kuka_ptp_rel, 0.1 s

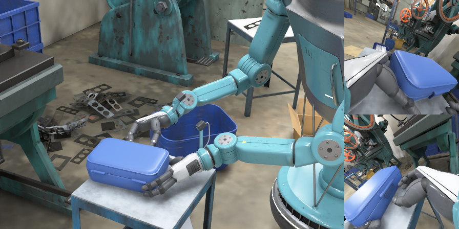R joints 35 8 -14 77 52 -17 35, 694 -108 483, 42 83 -36, 88 -47 -7, 36, tips 15 22 124, 21 72 125, 4 73 125. L joints 43 0 -44 67 -64 -42 162, 699 19 472, 73 -55 -40, -60 -80 0, 96, tips 15 36 107, 21 -130 107, 4 -130 108. Torso joints 13. Camera 1017 1052 1257, -30 -82 -48, -95 32 4

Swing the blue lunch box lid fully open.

R: PTP_REL {A1 0.45, A2 -0.14, A3 -0.17, A4 -0.70, A5 0.39, A6 0.00, A7 0.06}
R: GRIP(36.0)
L: SET_thumb({thumb_x 0.5, thumb_y -5.2, thumb_z 5.5})
L: SET_index({index_x 0.1, index_y 4.9, index_z 4.3})
L: SET_middle({middle_x 0.0, middle_y 6.0, middle_z 5.1})
